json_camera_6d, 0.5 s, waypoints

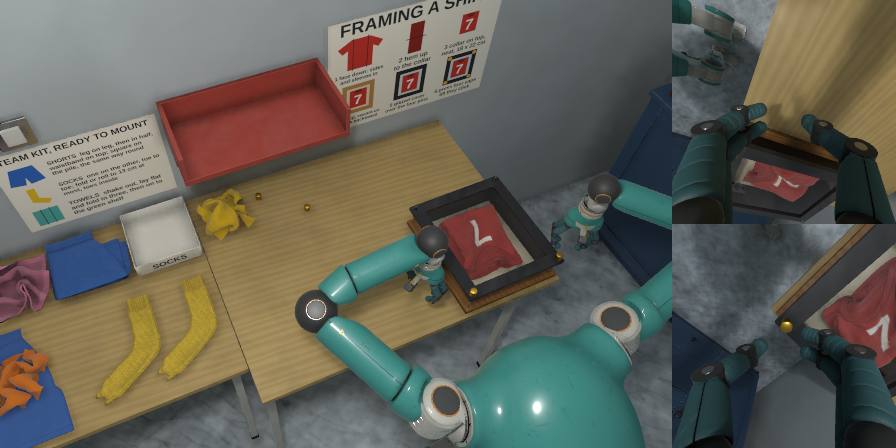R 620 52 1622, -4 57 82, -96 -25 13, 35, tips 0 -27 145, 12 26 146, -12 26 147. L 222 163 1552, 3 53 85, -73 -57 38, 38, tips 0 28 146, 12 -27 147, -12 -27 147. Base. Camera 1491, 1 -59 -81
{"right": {"position": [0.620, 0.052, 1.622], "rotation": [-0.278, 0.778, -0.563, -0.960, -0.252, 0.126], "gripper": 0.035, "thumb": [0.000, -0.027, 0.145], "index": [0.012, 0.026, 0.146], "middle": [-0.012, 0.026, 0.147]}, "left": {"position": [0.222, 0.163, 1.552], "rotation": [-0.687, 0.630, -0.362, -0.726, -0.571, 0.383], "gripper": 0.038, "thumb": [0.000, 0.028, 0.146], "index": [0.012, -0.027, 0.147], "middle": [-0.012, -0.027, 0.147]}, "base": [0.000, 0.000, 0.000]}

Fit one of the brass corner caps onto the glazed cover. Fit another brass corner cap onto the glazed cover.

{"right": {"position": [0.622, 0.048, 1.622], "rotation": [0.083, 0.811, -0.579, -0.995, 0.040, -0.088], "gripper": 0.037, "thumb": [0.000, -0.027, 0.145], "index": [0.012, 0.027, 0.146], "middle": [-0.012, 0.026, 0.147]}, "left": {"position": [0.152, 0.175, 1.553], "rotation": [-0.418, 0.794, -0.442, -0.908, -0.363, 0.208], "gripper": 0.039, "thumb": [0.000, 0.028, 0.146], "index": [0.012, -0.027, 0.147], "middle": [-0.012, -0.028, 0.147]}, "base": [0.000, 0.000, 0.000]}
